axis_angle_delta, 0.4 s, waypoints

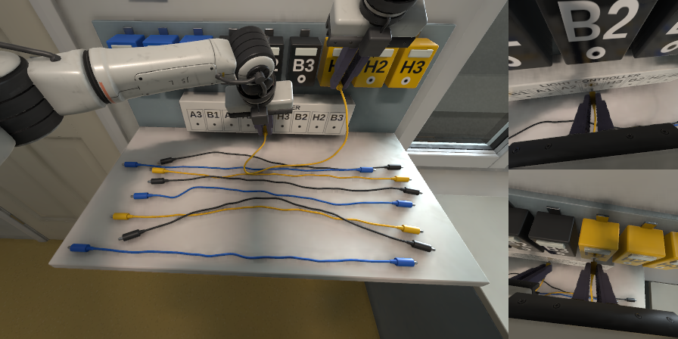R 625 -151 192, 49 1 -87, 2 -100 0, 12. L 622 6 61, 49 -10 -86, 1 -99 12, 12. Base. Camera 150 5 407, 69 4 -73, 6 -100 0

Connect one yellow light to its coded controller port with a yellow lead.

right position: 1.1 0.0 -0.1; rotation: 0.00 -0.79 0.62 0.7; gripper: 0.0
left position: 1.1 0.1 0.0; rotation: -0.02 -0.79 0.61 0.9; gripper: 0.0
base: 0.0 0.0 0.0
